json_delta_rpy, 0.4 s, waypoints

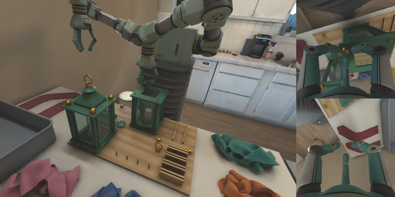R 370 -372 360, 0 0 -100, 55 -83 0, 34, tips 0 -25 146, 22 13 146, -22 13 146. L 307 -56 223, 0 0 -100, -27 96 0, 29, tips 0 23 132, 20 -11 133, -20 -11 133. Base. Camera 963 185 530, -83 -27 -50, -36 93 9

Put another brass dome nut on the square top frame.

{"right": {"position": {"x": -0.4, "y": 0.1, "z": 0.2}, "rotation": {"roll": -0.1, "pitch": 0.0, "yaw": 0.0}, "index": {"index_x": 0.2, "index_y": 0.7, "index_z": 0.0}, "middle": {"middle_x": -0.3, "middle_y": 0.1, "middle_z": 0.1}}, "left": {"position": {"x": 16.3, "y": 32.7, "z": 68.1}, "rotation": {"roll": 0.0, "pitch": -0.1, "yaw": 6.7}, "thumb": {"thumb_x": 0.0, "thumb_y": 0.0, "thumb_z": -0.1}, "index": {"index_x": 0.7, "index_y": -0.4, "index_z": 0.0}, "middle": {"middle_x": 0.6, "middle_y": 0.2, "middle_z": 0.0}}, "base": {"forward": 0.0, "left": 0.1, "turn_left": 0.0}}
